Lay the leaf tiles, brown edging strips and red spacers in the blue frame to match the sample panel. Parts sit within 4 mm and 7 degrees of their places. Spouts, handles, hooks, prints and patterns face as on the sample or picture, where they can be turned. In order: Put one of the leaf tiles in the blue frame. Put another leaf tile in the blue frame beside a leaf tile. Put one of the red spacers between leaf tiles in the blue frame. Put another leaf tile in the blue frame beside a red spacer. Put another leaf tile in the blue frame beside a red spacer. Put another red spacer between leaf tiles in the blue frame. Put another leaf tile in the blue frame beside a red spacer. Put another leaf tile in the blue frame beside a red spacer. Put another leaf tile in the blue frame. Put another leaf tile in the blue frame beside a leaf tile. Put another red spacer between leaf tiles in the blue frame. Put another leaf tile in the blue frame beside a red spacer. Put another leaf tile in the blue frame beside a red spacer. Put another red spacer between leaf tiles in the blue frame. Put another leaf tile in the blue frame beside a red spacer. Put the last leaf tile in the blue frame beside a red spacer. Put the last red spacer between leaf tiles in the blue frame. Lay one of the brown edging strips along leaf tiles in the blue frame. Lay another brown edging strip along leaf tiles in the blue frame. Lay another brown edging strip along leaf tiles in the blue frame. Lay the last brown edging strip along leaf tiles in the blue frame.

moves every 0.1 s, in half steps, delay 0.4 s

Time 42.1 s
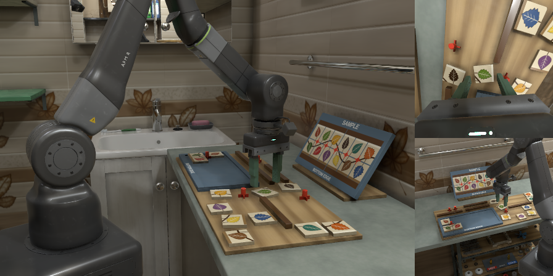C513 R537585483500600500415499447060e475459467

R498510500
R498504500502500498489
hold
R498498498500500500500
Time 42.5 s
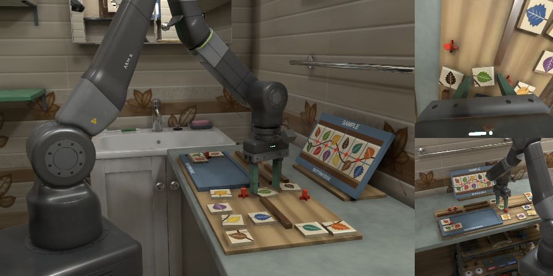C513 R537590483499600500415499447060e478461469

hold
hold
hold
hold
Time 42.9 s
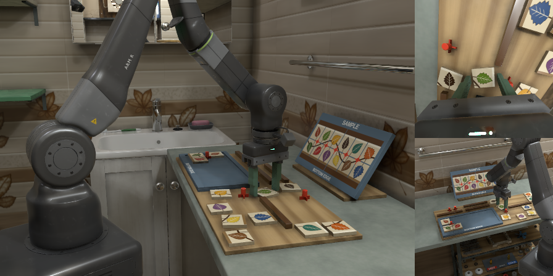C513 R537591483500600500415500447060e478461469

R498490500
R498478500
R498464502500498500500
R496456504500492500500
R491456517500480500500
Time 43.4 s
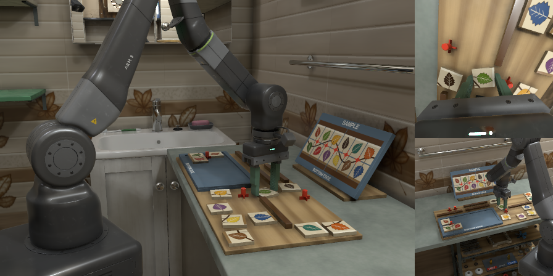C513 R537591483500600500415500447050e478461468

R487462533500464500500
R480474550500446500500
R475486560500432500500
R473496566500424500500
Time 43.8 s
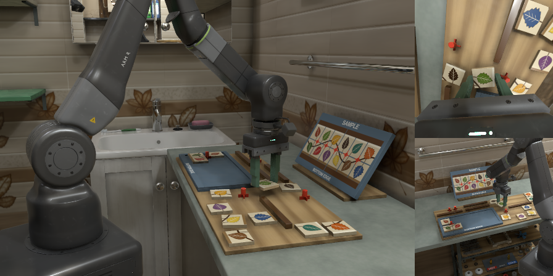C513 R536583484500600500418500443050e473458466

R471500570500422498500
R471500570500422500500
R471498568500420500500
R473498568502420500500
